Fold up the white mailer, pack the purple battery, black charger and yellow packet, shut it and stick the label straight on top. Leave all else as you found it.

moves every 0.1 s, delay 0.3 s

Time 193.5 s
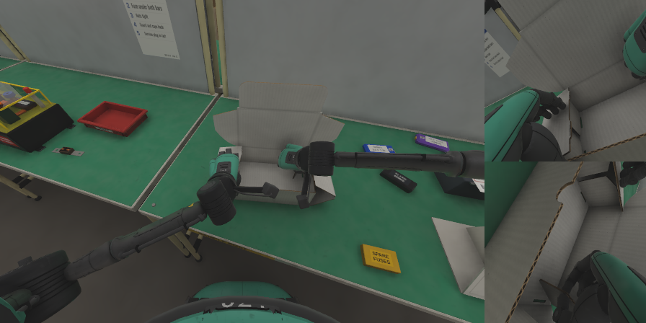C551 R547625341552575540419530551000t520536606i519551608m506545563r490543556l478542551e612547279 L498617328510594533506533406092t515506624i521399625m504400624r487401622l472402606e417597257 E500546

L500516503
Ri505479481 Lt501494501i500505501m501503501r500501500l500499500
Rt501518489i504483487 Lt500487502i500507502r500503500l500501501
Rt500506497i501494496 Lt501477502i500512502m501506500
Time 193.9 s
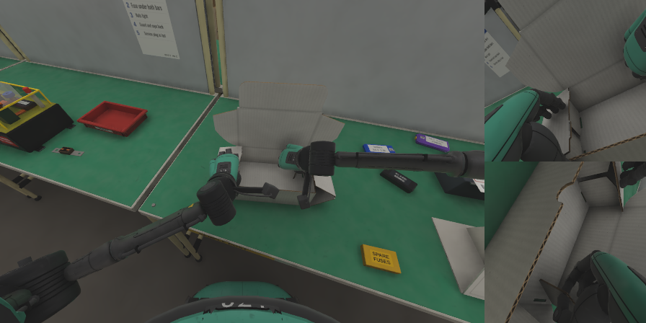C551 R547624341553575540419530551000t520536606i519551608m506545563r490543556l478542551e612547278 L498617328510594533506533406094t515507624i521399625m504397626r487401622l472402606e417597256 E500546

R500502501t500499500i500501500 Lt501469502i500517503m501509501
Rt500499500 Lt501472501i500517502m501509501
Rt500498499i500502500 L500516504t501474501i500516502m501508501
Rt500498499i499502500 Lt501475501i500515502
Rt500495500i499507500m500500502r500499501l500499501 Lt501479501i500514503
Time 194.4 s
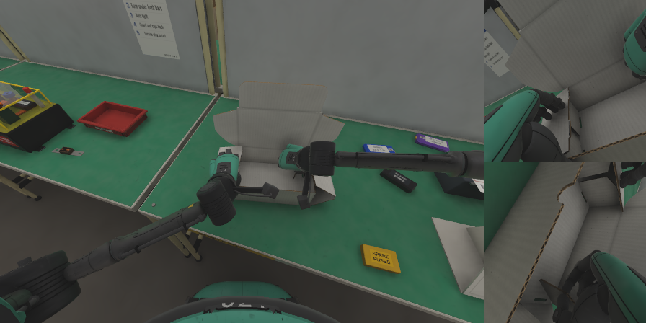C551 R547624340553575539419530551000t520535607i519552609m506545563r490543556l478542551e612547278 L498617327510594533506532406092t514504625i521398625m503395625r487403621l473405607e417597256 E500546

Rt499493501i499510500m500499505r500497503l500500503 Lt501483501i500513503m501507501
Rt498495500i499508499m500498507r500498506l500499504 Lt501486501i500511502m501506501
Rm500500506r500499504l501497504 Lt501488501
Rm500500506r500500503l501498504 Lt501489501i500510502
